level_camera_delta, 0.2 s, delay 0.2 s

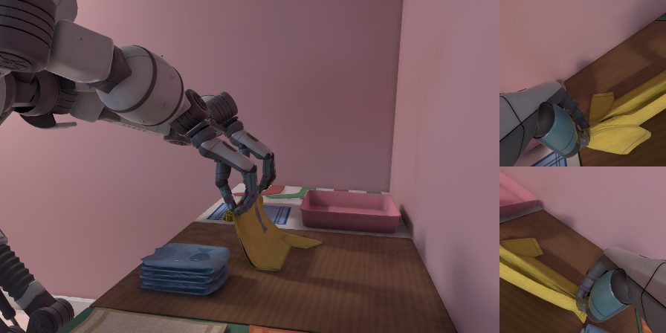R -26 261 1152, 1 100 0, 98 -1 -18, 0, tips 22 54 151, 30 66 153, 6 68 154. L 23 262 1418, 0 100 0, -98 0 19, 0, tips 23 -51 151, 30 -71 154, 6 -70 153. Base. Camera 401, 0 14 99, 100 -3 0

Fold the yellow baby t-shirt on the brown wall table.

R510476496499497496500t502516493i499488495m500495497 L505476497499497497501t501484494i500513495m501504499 B500500500
